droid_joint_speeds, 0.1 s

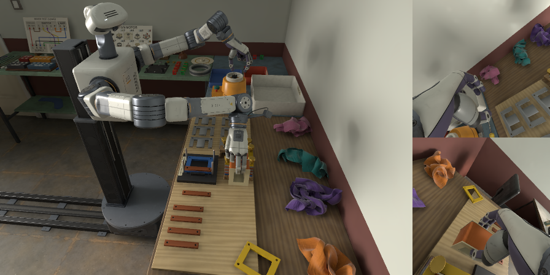R joints 108 35 -117 75 78 -100 125, 633 -349 162, 0 0 -100, 0 -100 0, 50, tips 15 15 124, 24 80 125, 7 80 125, -9 41 57, -22 41 51. L joints 100 28 -68 89 66 -97 55, 618 100 346, 0 0 -100, -100 0 0, 42, tips 15 -18 124, 24 -75 125, 6 -75 125, -10 -40 66, -22 -39 60. Torso joints 616. Base. Camera 590 -1033 807, -9 79 -61, 99 10 -2

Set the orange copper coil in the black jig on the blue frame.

[0.32, 0.04, 0.11, 0.25, 0.15, -0.35, 0.04, 0.63, 0.000, 0.000, 0.000, 0.000, 0.000, 0.000, 0.000, 0.000, 0.000, -0.009, 0.007, -0.005, 0.000, 0.000, 0.000, 0.00, 0.02, 0.00, 0.03, 0.00, 0.00, 0.01, 0.57, 0.000, 0.000, 0.000, 0.000, 0.000, 0.000, 0.000, 0.000, 0.000, 0.000, 0.000, 0.000, 0.000, 0.000, 0.000, 0.003, 0.000, 0.000, 0.00]
